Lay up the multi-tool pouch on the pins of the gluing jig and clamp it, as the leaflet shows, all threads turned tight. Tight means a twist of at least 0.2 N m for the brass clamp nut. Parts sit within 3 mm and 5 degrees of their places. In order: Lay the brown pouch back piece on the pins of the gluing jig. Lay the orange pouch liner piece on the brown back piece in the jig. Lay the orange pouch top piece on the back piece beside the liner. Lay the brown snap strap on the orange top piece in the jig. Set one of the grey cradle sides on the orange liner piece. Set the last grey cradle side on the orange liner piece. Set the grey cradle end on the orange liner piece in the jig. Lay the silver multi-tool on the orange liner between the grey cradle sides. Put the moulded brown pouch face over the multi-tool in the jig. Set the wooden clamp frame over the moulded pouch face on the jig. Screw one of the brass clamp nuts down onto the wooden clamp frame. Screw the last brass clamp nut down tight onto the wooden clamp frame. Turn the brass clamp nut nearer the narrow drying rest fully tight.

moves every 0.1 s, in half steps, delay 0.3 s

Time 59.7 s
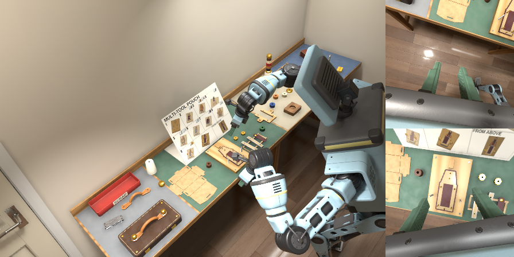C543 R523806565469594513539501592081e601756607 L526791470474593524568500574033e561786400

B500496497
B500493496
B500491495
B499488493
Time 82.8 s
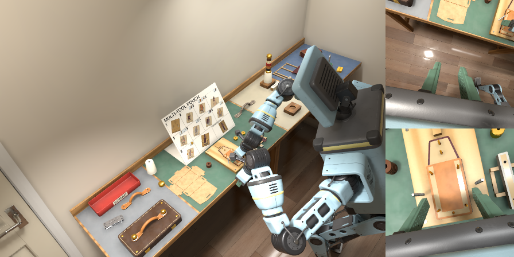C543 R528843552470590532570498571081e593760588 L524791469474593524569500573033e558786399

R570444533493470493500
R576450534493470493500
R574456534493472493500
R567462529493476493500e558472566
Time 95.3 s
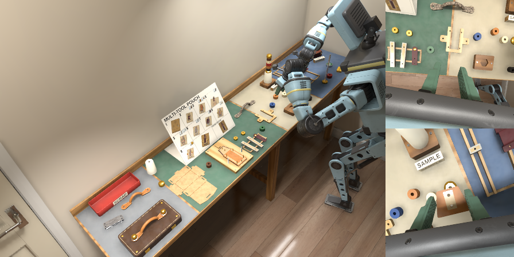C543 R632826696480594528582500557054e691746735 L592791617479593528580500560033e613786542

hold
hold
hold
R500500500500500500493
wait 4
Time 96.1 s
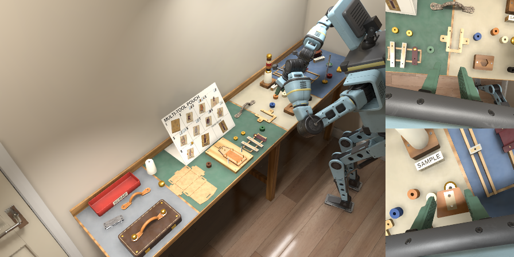C543 R631826696480594528582500557047e691746735 L591791617479593528580500560033e613786542

hold
hold
hold
hold
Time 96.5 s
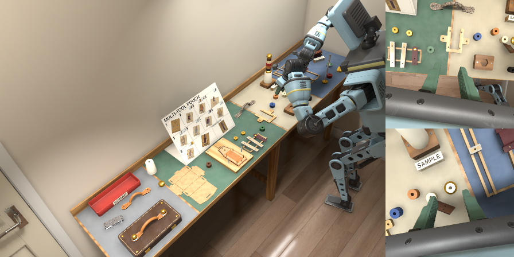C543 R631826696480594528582500557047e691746735 L591791617479593528580500560033e613786542

R499510490500486500511
R501520478500472500500
R501524474500460500500
R499524474500452500500
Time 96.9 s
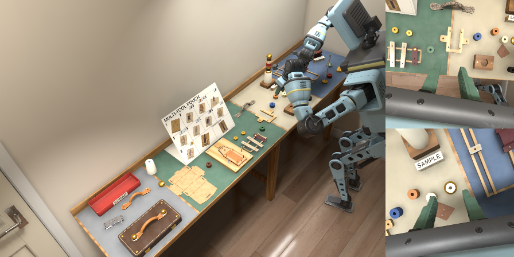C543 R631826696480594528582500558047e691746735 L591791617479593528580500560033e613786542

R499524474500450500500
R499524474500450500500
R500524472500448500500e501514508
R502524472500448498500e501514508
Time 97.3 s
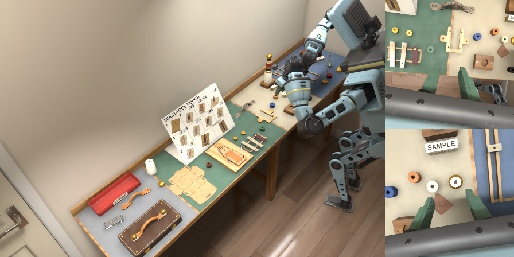C543 R631832690472594520560500580058e691749736 L592791617479593528580500560033e613786542

R502522472500450500500e501510506
R502524472498452500500
R501524474498458500500
R501522478500470500500
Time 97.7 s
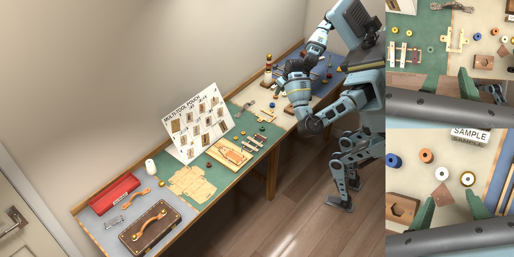C543 R632837683467594507520500598058e691753738 L591791617479593528580500560033e613786542

R502512486500484500500
R501504494
hold
hold
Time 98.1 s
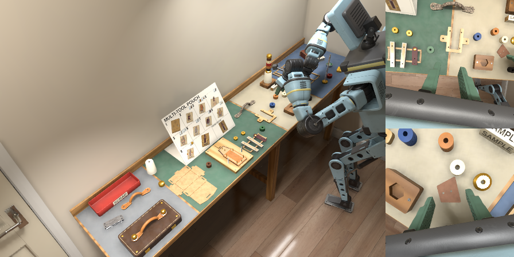C543 R632841679466594498497501600058e690756739 L591791617479593528580500560033e613786542

R499518496
R497538494
R499548496
R500546500e491524495
R500536500
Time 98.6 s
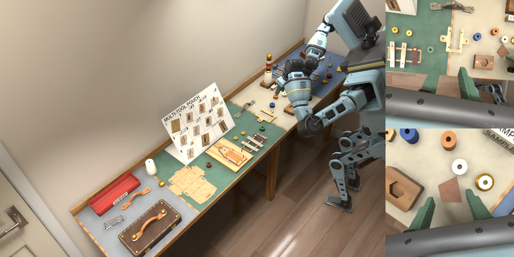C543 R632844678466594498497501600058e689759738 L592791617479593528580500560033e613786542

R500522500
R500510500
hold
hold
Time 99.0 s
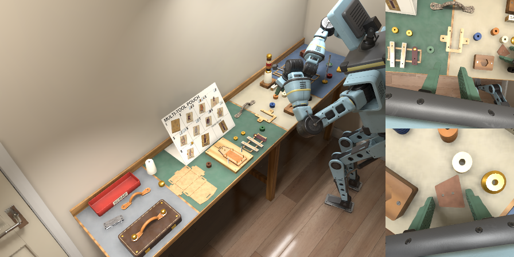C543 R632852678466594498497501600058e687763737 L592791617479594528580500560033e613787542

hold
hold
R500502500
hold
hold
R500500500500498500486
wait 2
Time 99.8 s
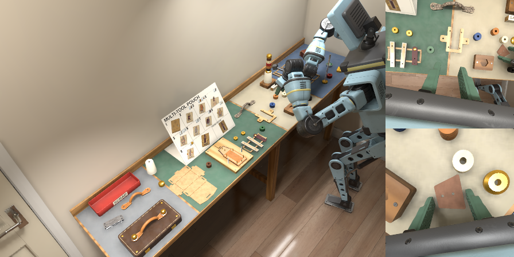C543 R632854677466594498497501600058e687764737 L592791617479593528580500560033e613787542

hold
R500498500
R500480500500500500494
R500454502500502500500
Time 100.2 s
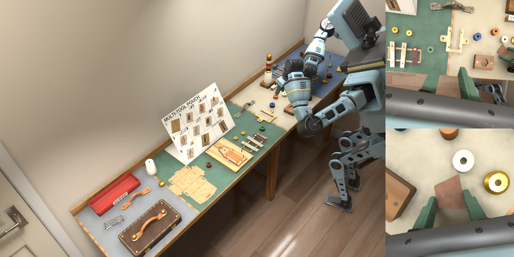C543 R632854677466594497496501600049e687764737 L591791617479593528580500560033e613787542

R499426506500510498500e514450502
R500408516500522498500e520440504
R502412547500542498500e532442518
R504430579498558498500e537456525
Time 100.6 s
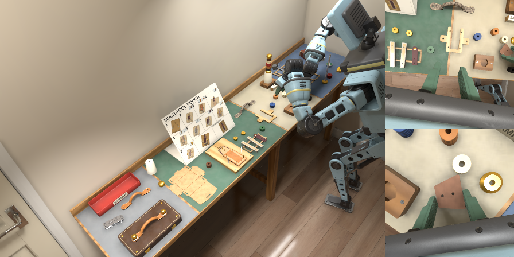C543 R632847678466594498497501600048e688761738 L591791617479593528580500560033e613787542

R502446597500562500500e539464527
R503464601502560500500e535474525
R502478581502542500500
R501484555500522500500
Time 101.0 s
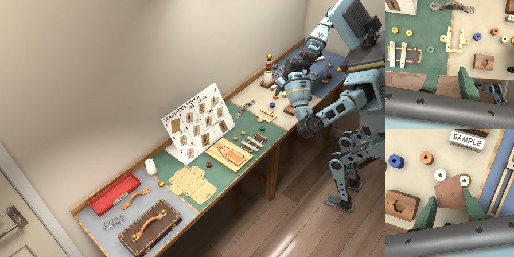C543 R632830690469595509531501595048e694749741 L592791617479593528580500560033e613786542

R501492526500508500500
R499498508
R498500500502500500500
hold
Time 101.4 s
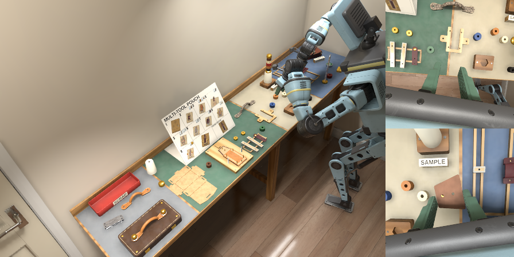C543 R632825706472595518555501583048e701746746 L592791617479593528580500560033e613786542

hold
hold
B500501500
B500503499
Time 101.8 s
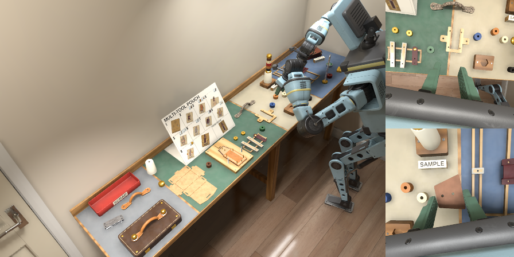C543 R632825706472594518555500583048e701746746 L592791617479593528580500560033e613786542

B499505499
B499508498
B499510498
B499512497
B499514497
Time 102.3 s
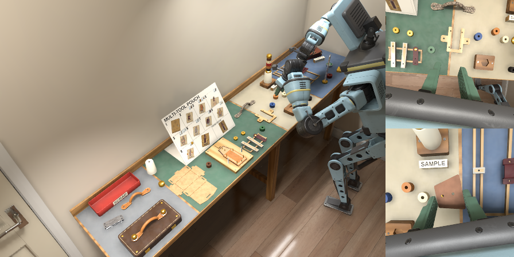C543 R631825705472594518556500583048e701746745 L591791616479594528580500560033e612786541

B499516496
B498518496
B498520496
B498522495
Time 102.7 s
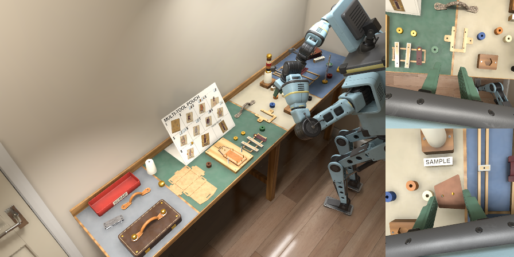C543 R629825701472594519556500583048e699746741 L588791613479593529581500559033e609786538

B498524494
R500502500 B497526494
B497527494
B497528494
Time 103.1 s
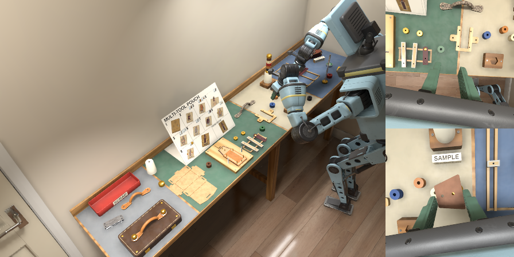C543 R626825694473594519558500582048e696746732 L583791606479593529582500558033e602786530

B497530493
B497532492
B497533492
B497534492
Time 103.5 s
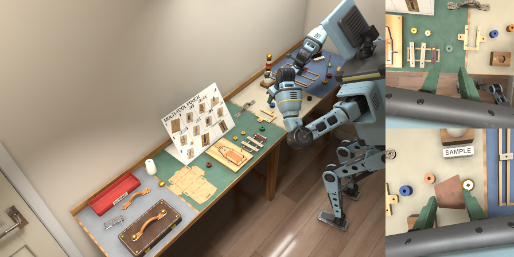C543 R621825685473594520559500581048e692746721 L577791598480593529583500556033e594786521

B497536492
B497537492
B497537492
B497538491
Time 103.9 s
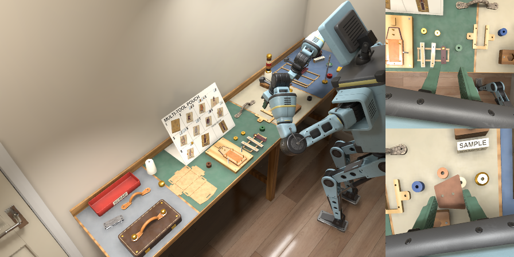C543 R616825676474594520561500579048e689746712 L570791590481593530584500554033e587786514

B496539491
B496539491
B496540491
B496540491
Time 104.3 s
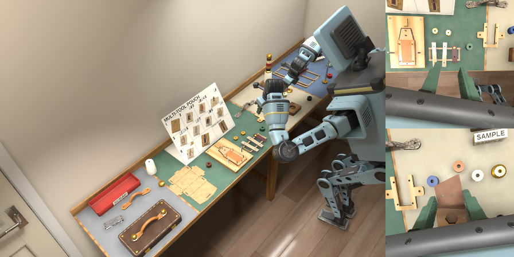C543 R609825663474594521563500577048e681746696 L559791578481594530586500552033e573786501

B497540491
B497540491
B496541491
B496540491
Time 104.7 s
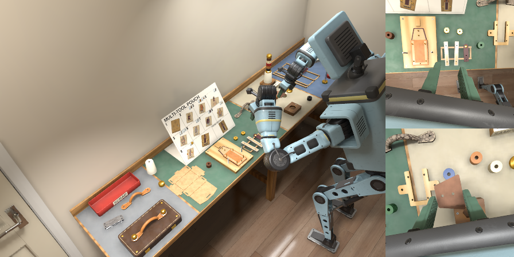C543 R601825651475594522565500576048e675746682 L550791567482593531587500549033e561786490

B496540491
B497539491
B497539491
B497538491
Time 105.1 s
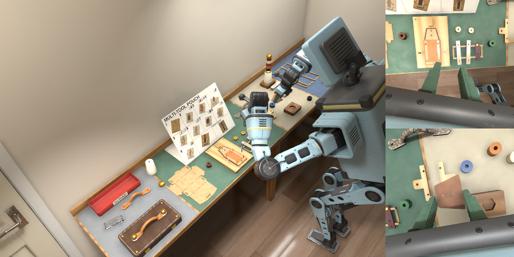C543 R593825639475594522568500574048e668746668 L540791557483593531588500547033e549786479

B496538491
B496537491
B497535492
B497534492
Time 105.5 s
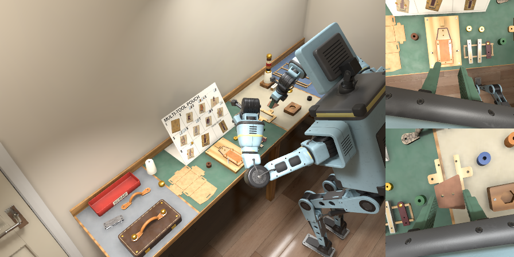C543 R585825628476594523570500572048e661746655 L529791547484594532589500545033e537786470

B497533492
B497532493
B497531493
B497529493
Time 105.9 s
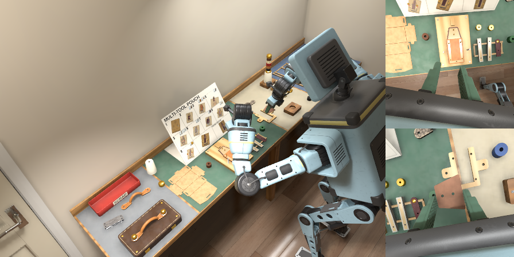C543 R578825618477594524571500570048e654746643 L520791539485594532591500542033e526786461

B498527494
B498526495
B498524495
B498522494
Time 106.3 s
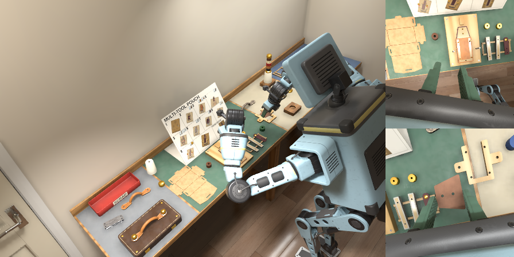C543 R572825610477594524573500569048e648746633 L512791532486593532591500541033e516786454

B498521495
B498519496
B498516496
B498514497
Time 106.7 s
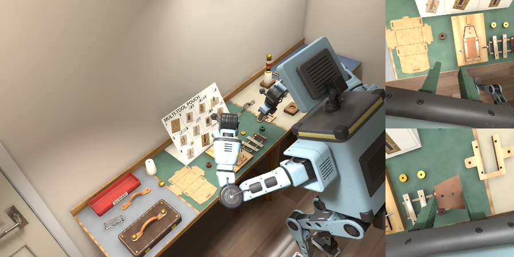C543 R567825604478594524574500567048e643746626 L506791527486593533592500539033e509786449

B499512497
B499510498
B499508498
B499506499
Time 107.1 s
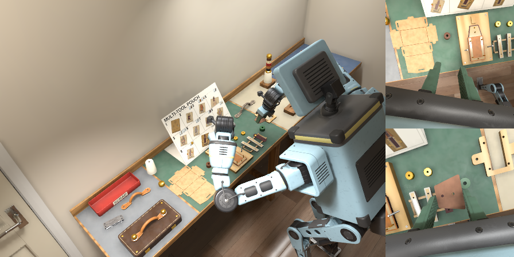C543 R564825600478594525574500567048e640746621 L502791523486593533592500538033e504786445

B500504499
hold
hold
hold
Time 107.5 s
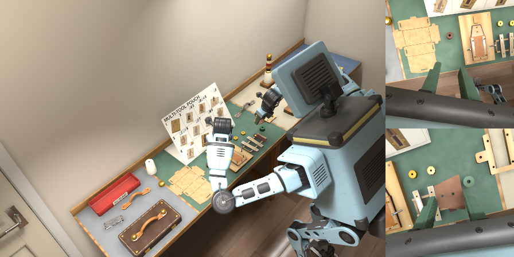C543 R562825598478594525575500566048e639746619 L500791522487593533593500538033e502786444

hold
hold
hold
hold
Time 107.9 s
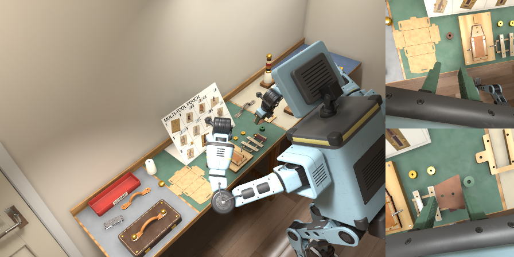C543 R562825598478594525575500566048e639746619 L500791522486593533593500538033e502786444

R494492499486510514500 L500500500500500500525
R488482498470520530500 L502500502
R486480498459524537500 L512504520502504498500e497496506
R486484496453526538500 L523508539506512497500e497492512
R487484494449528536500 L535510561515530492500e497494512
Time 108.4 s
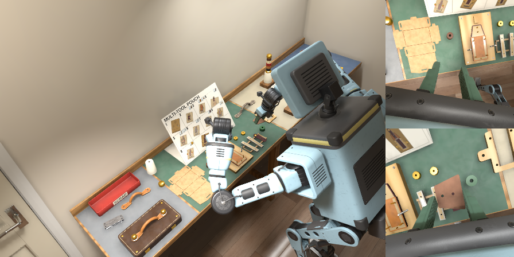C543 R561823598469594517579515560048e644748622 L500791522487593533593500538051e502786444

R485480492445526533500 L547514578524546487500e498512518
R487480494444524531500 L552514583532556484500e499530520
R488480497442522529500 L552514583538558485500
R489480495438518524500 L550512581544556487500
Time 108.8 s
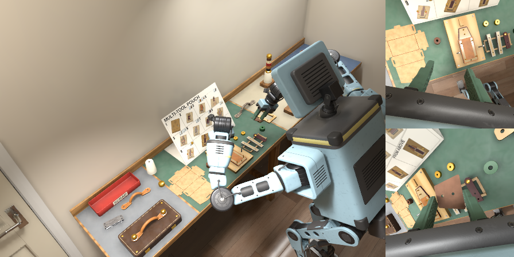C543 R558819597446584491579554530048e659757630 L508793534500590544598491517058e501786447

R488478497437516522500 L550508581548554490500
R490478497435514520500 L550508579549552492500
R490478497433510516500 L551508577553550493500
R490478497434506514500 L551508577557546493500
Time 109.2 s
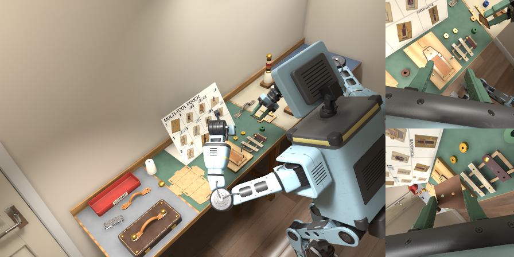C543 R555814596429562466569572488048e669771633 L519796552531571563594484471058e502797453

R492478497434504512500 L551508577559540495500
R493476495433500508500 L551508573561536496500
R493474495433494508500 L553508571563534496500
R494474497439492506500 L554510569561528496500
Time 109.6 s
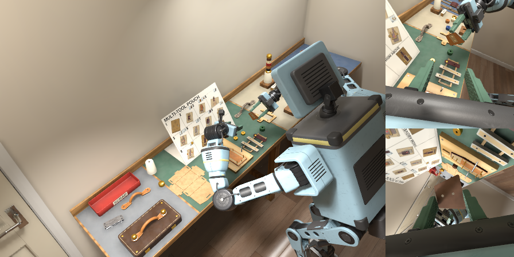C543 R554810595422536448561565454048e673785633 L528797567555545571580496440058e505809461

R494474499451492504500 L554512565555520495500
R496482499471494502500 L548512550539512497500
L534512535520506499500
L516506516508502501500
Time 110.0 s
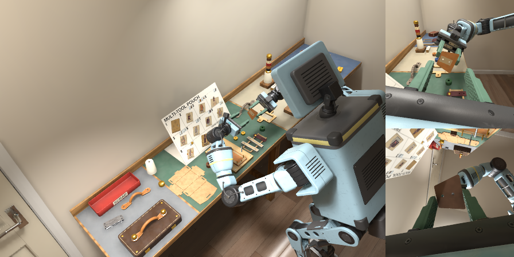C543 R552804595423505436561539431048e673803628 L539799582572510569565524428058e516826477

L505502505
L500500500500500500500
hold
L500502502
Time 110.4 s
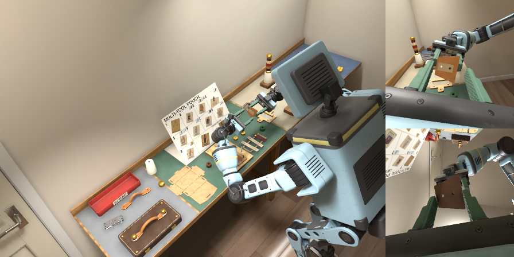C543 R552802595425499434562534429048e671807627 L545801589575499566563534430058e524832486

L507506511498502498500
L511512522498506498500
L517514528498506498500
L521512527498504498500
L518510518
